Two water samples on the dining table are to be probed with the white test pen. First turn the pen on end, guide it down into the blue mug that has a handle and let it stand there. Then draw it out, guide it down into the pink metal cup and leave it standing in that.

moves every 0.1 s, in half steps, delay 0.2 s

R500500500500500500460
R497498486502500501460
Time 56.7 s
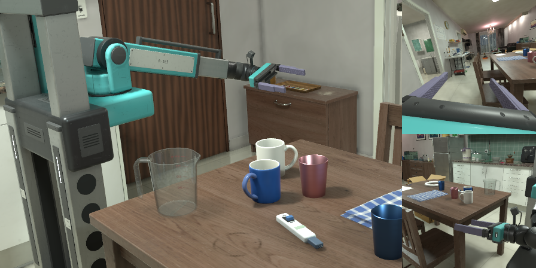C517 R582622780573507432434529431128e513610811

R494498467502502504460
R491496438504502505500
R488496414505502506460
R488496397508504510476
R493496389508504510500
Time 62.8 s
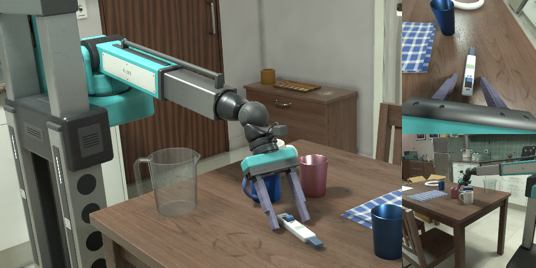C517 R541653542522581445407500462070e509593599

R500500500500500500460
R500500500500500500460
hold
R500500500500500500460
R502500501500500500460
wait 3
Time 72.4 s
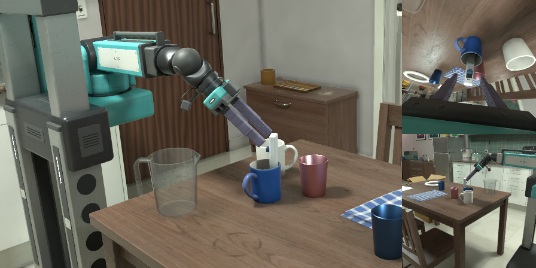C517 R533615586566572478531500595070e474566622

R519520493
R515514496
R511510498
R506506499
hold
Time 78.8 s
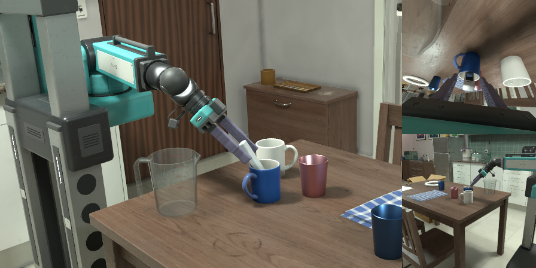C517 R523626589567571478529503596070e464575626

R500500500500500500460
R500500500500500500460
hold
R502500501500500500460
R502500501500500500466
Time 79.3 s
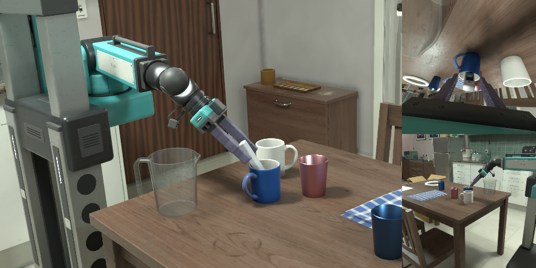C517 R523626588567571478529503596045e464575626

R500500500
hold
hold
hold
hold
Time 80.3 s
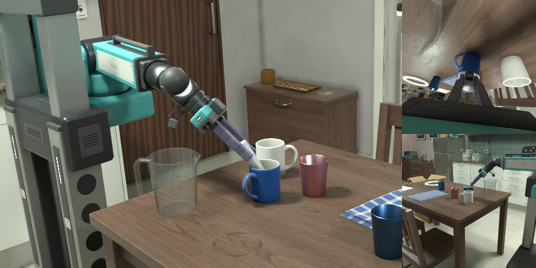C517 R523624589566571478529503596029e464572626

R490412508505506513500
R496406509507506519500
R515408506510508521500
R539414500510508521500
R561430496510508521500
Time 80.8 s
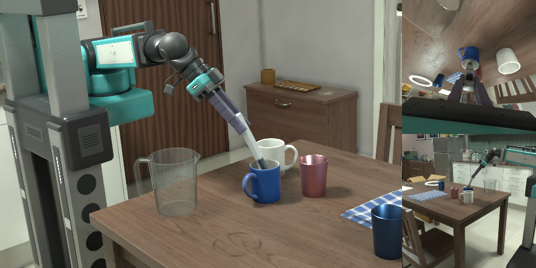C517 R520606590558579479532502595029e467554626

R577446497508508520500
R589466497509508518500
R595482499509506518500
R595494499509506516500
R591504501505506513500
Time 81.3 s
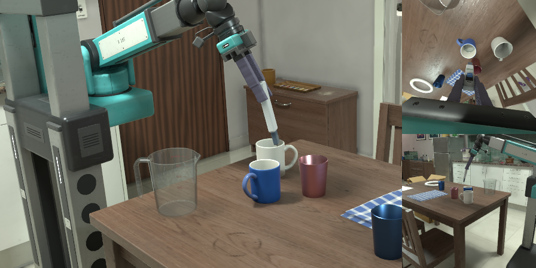C517 R539588589538591483540500592029e501531618

R577514501503504509500
R559520502
R535524502502500501500
R518522502
R506514502
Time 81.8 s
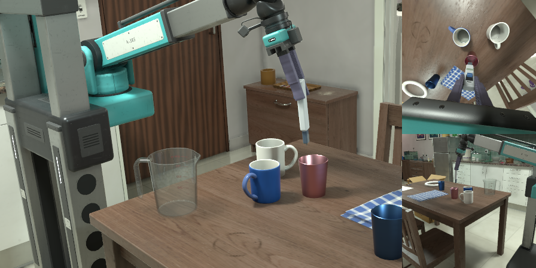C517 R559591589528595486543500590029e523532615

hold
hold
hold
R500512500
R497532501
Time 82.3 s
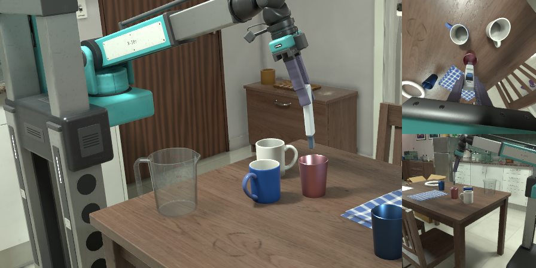C517 R561594589528595486543500590029e523533615

R496558502
R495576504499500497500
R495582504
R493576503498500499500
R493560503
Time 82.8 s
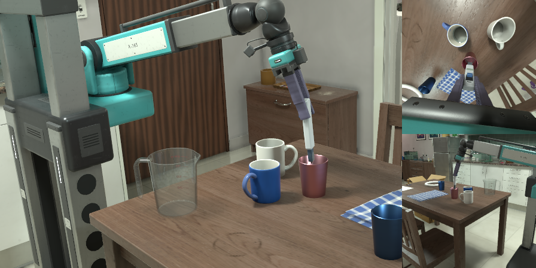C517 R560607590529595486543500590029e521547616

R495546504
R495534504
R496526502
R496518502
R496514502
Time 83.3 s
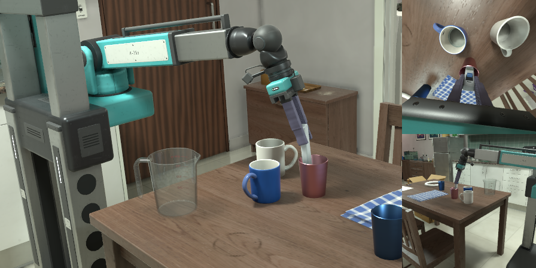C517 R558621591529595486543500590029e520558618

hold
hold
hold
R500500500500500500500
hold
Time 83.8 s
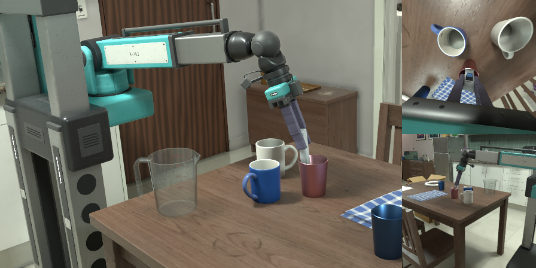C517 R558623591530594485543500590029e519559618

hold
hold
R502500501500500500540
hold
hold
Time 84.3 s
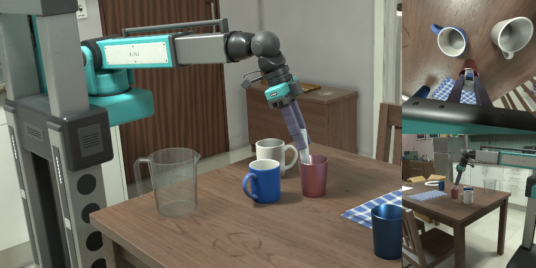C517 R558623591530594485543500590029e519559618

R500500500
hold
hold
hold
hold
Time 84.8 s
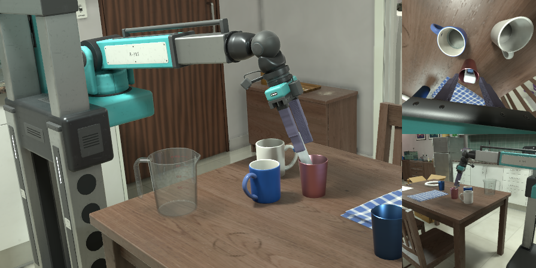C517 R558623591530594485543500590069e519559618

hold
hold
R500496500
R496488502501500503500
R492470504501500503540
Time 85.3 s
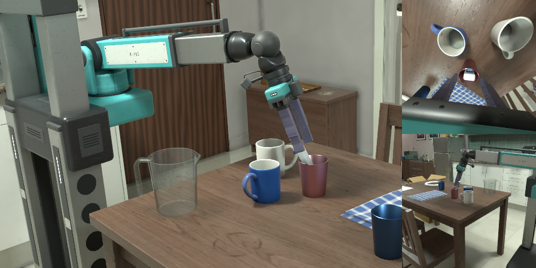C517 R558623591530594486543500590069e519559618

R488448507500500500540
R483428508500500500540
R482418509500500500540
R482418509500500500540
R484430509500500500540
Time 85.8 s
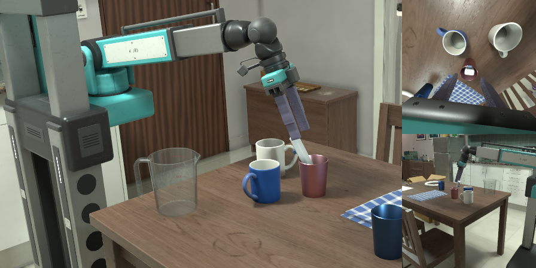C517 R555610592529595486543500590071e516546620

R488446507500500500525
R492462504
R496476502
hold
hold
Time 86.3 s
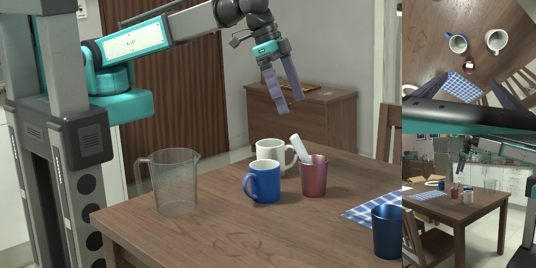C517 R552596594529594485543500590128e513536621

hold
hold
hold
hold
hold
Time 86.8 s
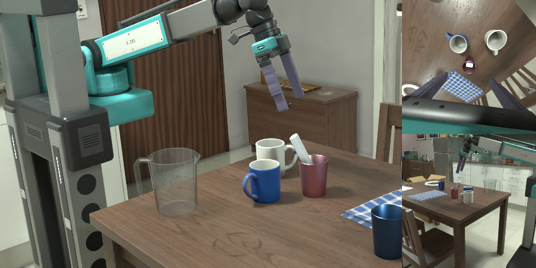C517 R551595594529594485543500590128e513535621

hold
hold
hold
hold
hold
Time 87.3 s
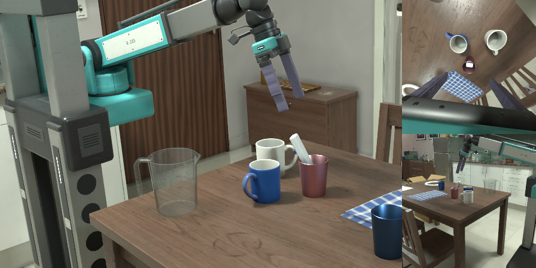C517 R551595594529594485543500590128e513535621

hold
hold
hold
hold
hold
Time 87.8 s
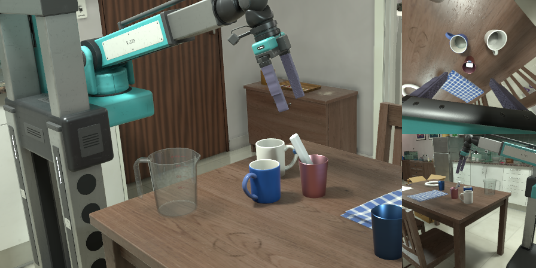C517 R551595594529594485543500590128e513535621

hold
hold
hold
hold
hold
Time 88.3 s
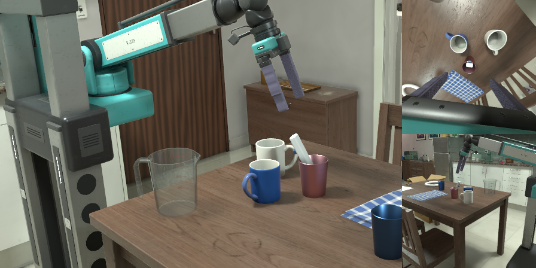C517 R551595594529594485543500590128e513535621

done
